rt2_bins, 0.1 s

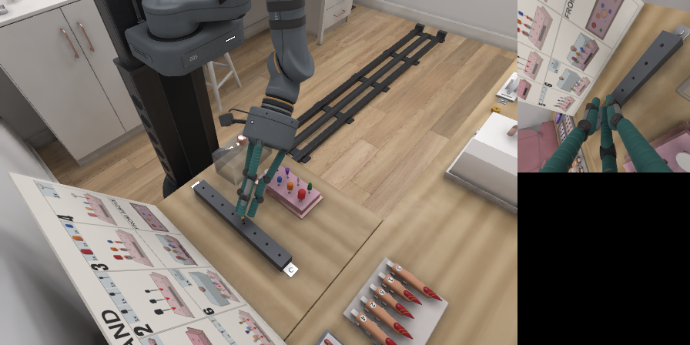R 544 -216 66, 24 -71 -66, -94 1 -35, 16. Base. Camera 805 -410 577, -46 42 -78, 71 70 -4

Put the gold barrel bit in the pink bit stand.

0 128 126 126 128 128 128 223 128 128 128
